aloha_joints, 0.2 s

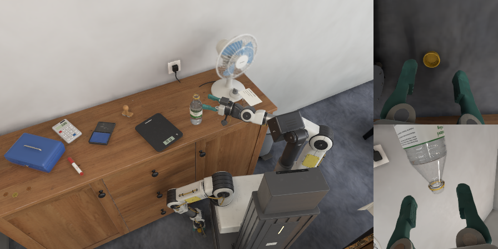R joints 83 16 143 106 21 -4 -31, 340 218 968, 51 86 0, -86 51 -1, 56. L joints 86 113 3 97 5 -31 -92, 82 281 63, -1 0 -100, 0 100 0, 50. Torso joints 232. Camera -539 383 1839, 65 -5 -76, -10 -99 -2
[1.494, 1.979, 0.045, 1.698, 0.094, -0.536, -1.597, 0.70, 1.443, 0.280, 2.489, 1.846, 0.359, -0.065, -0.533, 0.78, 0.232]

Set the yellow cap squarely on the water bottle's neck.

[1.501, 2.060, 0.053, 1.593, 0.092, -0.514, -1.608, 0.63, 1.437, 0.281, 2.484, 1.849, 0.357, -0.068, -0.533, 0.78, 0.233]
